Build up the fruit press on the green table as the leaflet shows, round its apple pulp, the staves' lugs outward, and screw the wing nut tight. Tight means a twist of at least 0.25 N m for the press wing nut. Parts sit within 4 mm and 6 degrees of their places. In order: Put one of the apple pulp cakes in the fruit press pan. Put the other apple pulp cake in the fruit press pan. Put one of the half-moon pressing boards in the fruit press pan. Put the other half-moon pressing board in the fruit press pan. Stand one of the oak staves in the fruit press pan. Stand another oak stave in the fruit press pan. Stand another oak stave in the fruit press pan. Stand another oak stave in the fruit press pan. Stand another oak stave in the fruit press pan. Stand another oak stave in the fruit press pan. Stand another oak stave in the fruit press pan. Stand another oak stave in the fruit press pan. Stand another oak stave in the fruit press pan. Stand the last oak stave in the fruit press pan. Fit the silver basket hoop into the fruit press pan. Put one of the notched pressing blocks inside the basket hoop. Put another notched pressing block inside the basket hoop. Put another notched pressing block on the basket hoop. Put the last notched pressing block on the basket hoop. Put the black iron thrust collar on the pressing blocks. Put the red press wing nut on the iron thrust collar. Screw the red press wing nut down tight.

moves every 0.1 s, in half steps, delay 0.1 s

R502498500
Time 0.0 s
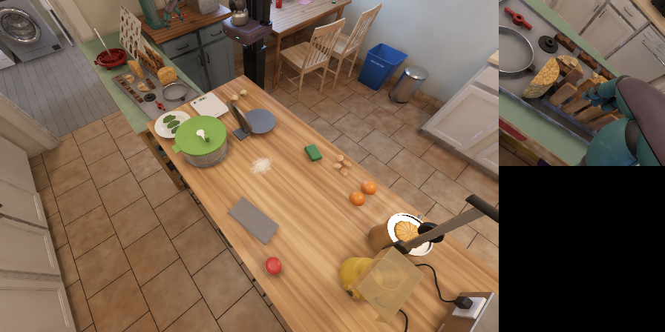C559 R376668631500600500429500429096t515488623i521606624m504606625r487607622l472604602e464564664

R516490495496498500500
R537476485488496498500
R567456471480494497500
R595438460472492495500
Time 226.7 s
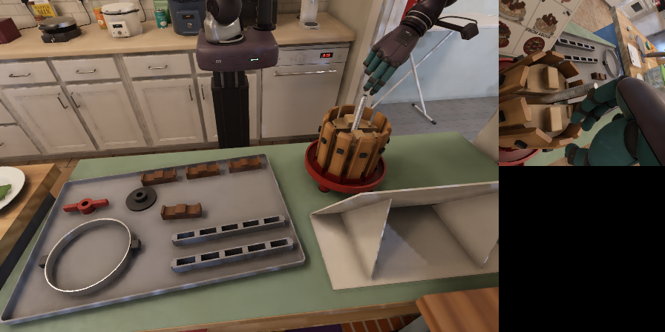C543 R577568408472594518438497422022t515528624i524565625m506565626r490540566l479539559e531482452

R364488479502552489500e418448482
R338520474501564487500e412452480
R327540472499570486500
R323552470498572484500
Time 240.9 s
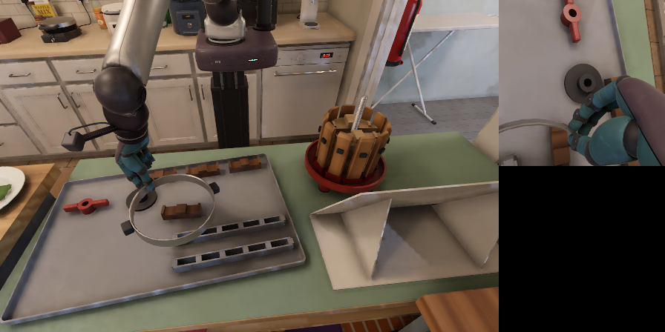C543 R441601353536591480422541546000t516540624i523554624m507556625r490542556l478542551e463490420

R653416521500418497500e541432554
R653414521500418497500e540440552
R653416521500418497500e536448550
R653416521500418497500e533454545
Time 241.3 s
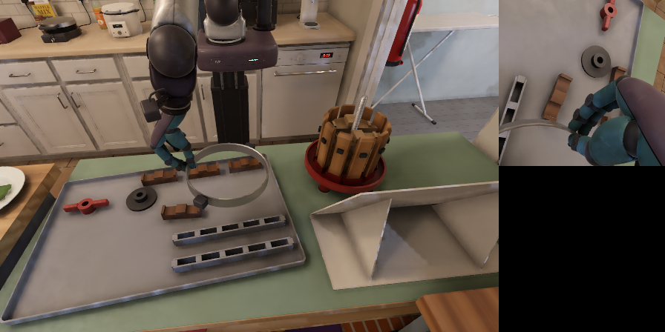C543 R467587356542591498409542506000t516540624i523554624m507556625r490542556l478541551e472477429

R653416521500418497500e529462541
R656416521500418497500e527470535
R656416521502418496500
R656416521502418496500
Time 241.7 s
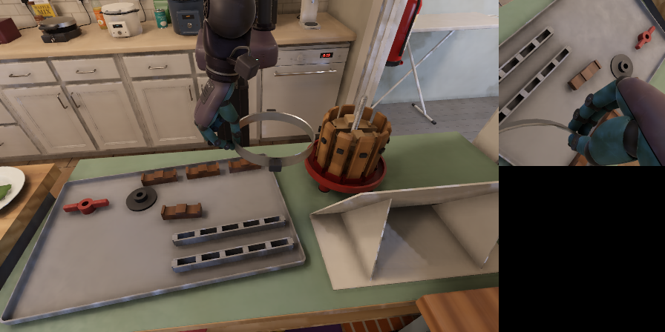C543 R495572360537591520419542460000t516540624i523554624m507556625r490542556l478541551e479469438

R650418520502422496500
R642422519502426499500i499492497m498487493r500501500
R624436519502434499500
R614450519502440499500
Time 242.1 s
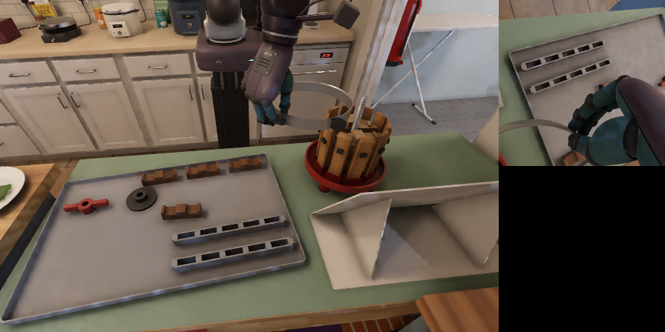C543 R519560363525590535442543430000t516540624i524554624m507556625r490543556l478542551e484467441

R613468517503440498500
R619482518503438498500
R620494520503438498500e534532465
R618500521502438499500
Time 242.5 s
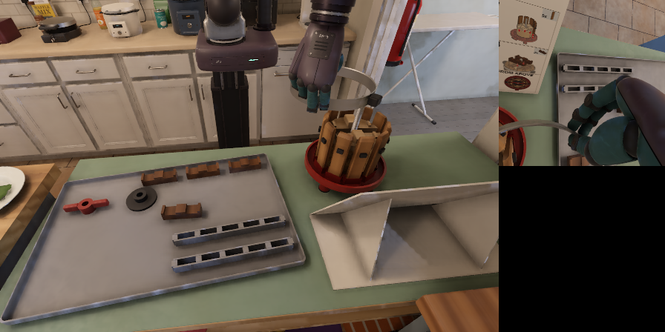C543 R538557366511590542469543415000t516540624i524554624m507556625r490543556l478542551e489470438

R606512517502444499500
R596526517502450499500
R596546517503450500500
R602562518503448500500
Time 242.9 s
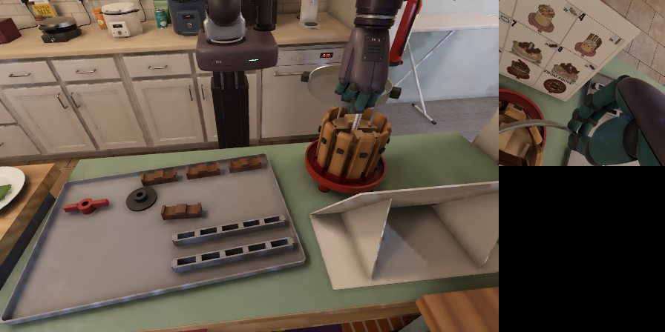C543 R552560368499590544493544410000t516540624i524554624m507556625r490543556l478542551e494474434

R602568518503448500500
R594568518502450499500
R573558516502460499500
R554548513502470499500
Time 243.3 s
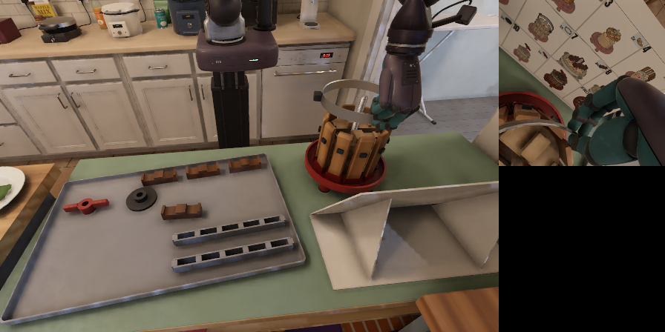C543 R569571370486589542519544413000t516540624i524554624m507556625r490543556l478542551e503484429

R529530509
hold
R502502503
hold
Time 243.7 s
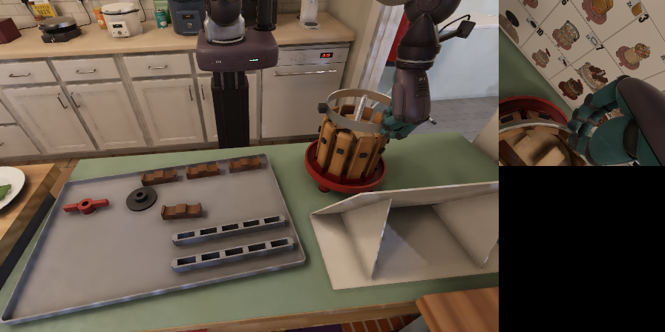C543 R574576371482589541528544415000t516540624i524554624m507556625r490543556l478542551e507489426

R498496501503500500500
hold
hold
R497496502503500500500
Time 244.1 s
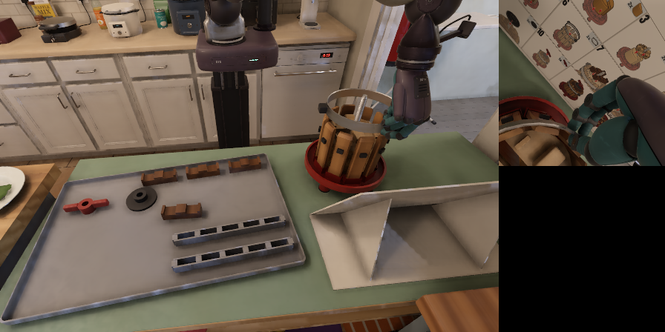C543 R574576371482589541528545415000t516540624i524554624m507556625r490543556l478542551e507489426

hold
hold
R498506504504498502500t502522490i498493497
R498516504
R498528504
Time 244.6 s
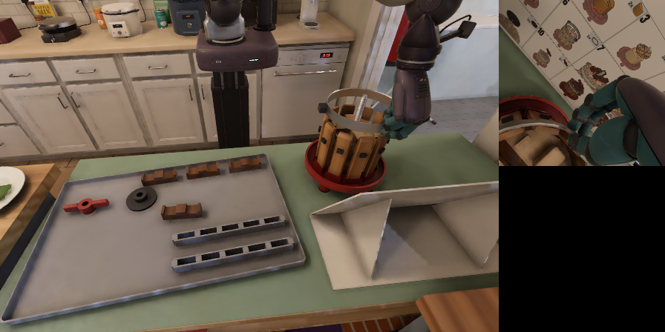C543 R574576371482589542528545415000t516540624i524554624m507556625r490543556l478542551e507490426

R497536502
R497544502e504524485
R497550502e506528484
R497552502e507528485
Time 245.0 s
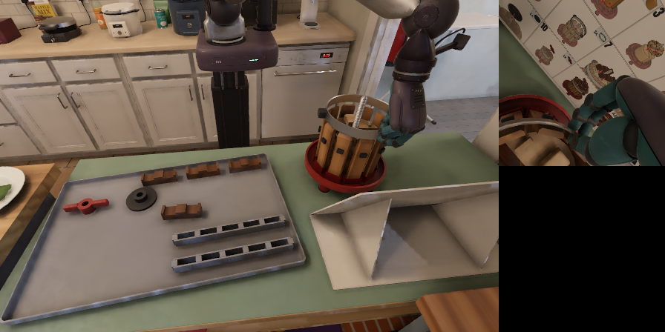C543 R574582371481589542528546416000t516540624i524554624m507556625r490543556l478542551e508492425

R497548502e509526489
R498530501e507520493
R498516501e503512498
Re502510496
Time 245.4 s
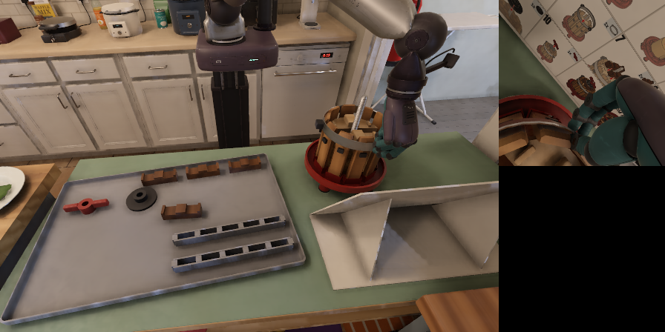C543 R574591371481589542528546416000t516540624i524554624m507556625r490543556l478542551e509496423

hold
R498496504
hold
hold
R497496502500498500500
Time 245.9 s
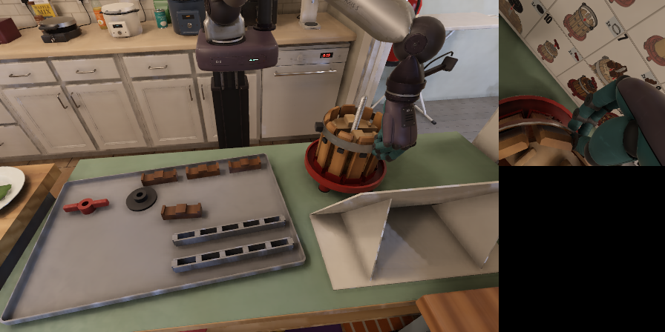C543 R574591371481589542528546416000t516540624i524554624m507556625r490543556l478542551e509496422

R497496502497496500500
R494494502497494500500
R494494502499494498500
hold
